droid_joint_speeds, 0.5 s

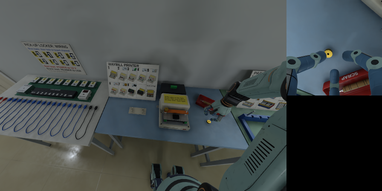R joints 28 22 110 7 40 -35, 390 -211 103, 0 1 -100, 100 4 0, 33, tips 0 -24 147, 22 12 147, -21 13 146. Torso joints 250. Base. Camera 50 217 692, 63 6 -78, 9 -100 0

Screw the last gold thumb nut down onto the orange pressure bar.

[0.09, 0.21, -0.07, 0.04, -0.13, -0.38, 0.76, 0.000, 0.000, 0.000, 0.000, 0.000, 0.000, 0.000, 0.000, 0.000, 0.000, 0.000, 0.000, 0.000]
